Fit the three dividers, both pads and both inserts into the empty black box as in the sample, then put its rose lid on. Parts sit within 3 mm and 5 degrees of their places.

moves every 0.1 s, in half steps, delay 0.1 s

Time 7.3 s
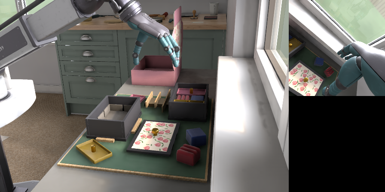C523 R504557453500600500598500479093t515490622i521603619m504605623r487605619l472601598e456517465

hold
B498503500
B491512500
R500498502 B483522499
B477531499
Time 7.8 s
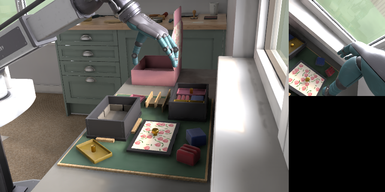C523 R503558456499600500598501479093t515490622i521603619m504605623r487605619l472601598e455517468

B474535499
B473535499
B476531499
B482524499
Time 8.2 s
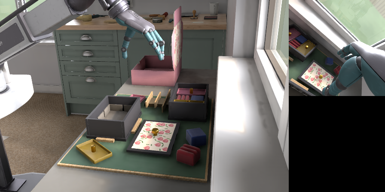C523 R494557473500600500598500479093t515490622i521603619m504605623r487605619l472601598e447517484

B490514500
hold
hold
hold
